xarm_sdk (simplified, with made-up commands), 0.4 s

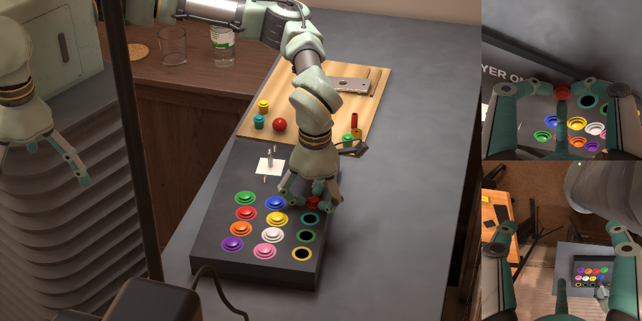R 305 -169 274, 0 0 -100, 0 100 0, 142, tips 0 -82 147, 71 41 147, -71 41 147. L 545 256 56, 0 0 -100, 99 -13 0, 31, tips 0 24 133, 20 -11 133, -20 -11 133. Base. Camera 1208 -625 1022, -55 57 -61, 74 67 -5
right.set_servo_cartesian([305.0, -169.1, 274.0, -180.0, -0.2, 179.9])
right.set_gripper_position(850)
right.move_thumb(0.0, -81.8, 146.7)
right.move_index(70.7, 40.8, 146.7)
right.move_middle(-70.7, 40.8, 146.7)
left.set_servo_cartesian([544.7, 256.3, 55.6, -179.8, 0.0, 82.4])
left.set_gripper_position(183)
left.move_thumb(0.0, 23.7, 132.7)
left.move_index(19.7, -11.4, 132.6)
left.move_middle(-20.3, -11.4, 132.5)
base.move(0.0, 0.0, 0.0)

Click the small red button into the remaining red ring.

right.set_servo_cartesian([305.0, -169.3, 273.9, -179.9, -0.2, 179.9])
left.set_servo_cartesian([544.7, 255.8, 67.6, -179.8, 0.0, 82.4])
left.set_gripper_position(101)
left.move_thumb(0.0, 15.5, 132.8)
left.move_index(13.3, -7.1, 132.6)
left.move_middle(-13.9, -8.2, 132.5)
